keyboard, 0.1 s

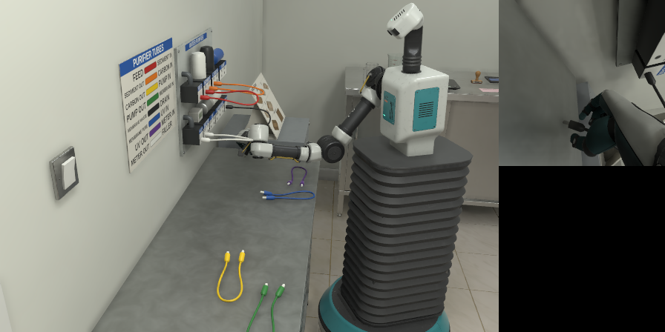R -7 811 2031, 21 79 57, -75 -25 61, 16, tips 15 25 124, 15 69 125, 6 44 74, -10 41 66, -21 39 59. Base. Camera 1668, 0 40 92, 100 0 0

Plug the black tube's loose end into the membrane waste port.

> x1
